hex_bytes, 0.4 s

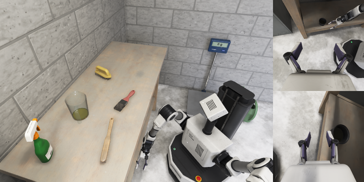R 31 1323 631, -27 73 -63, -95 -29 7, 50. L 231 970 300, -62 65 43, 52 -7 85, 96. Camera 1693, 0 65 76, 100 0 0

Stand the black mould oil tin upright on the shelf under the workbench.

8057EF7EF80A7FC7F37B1800800800800800800000
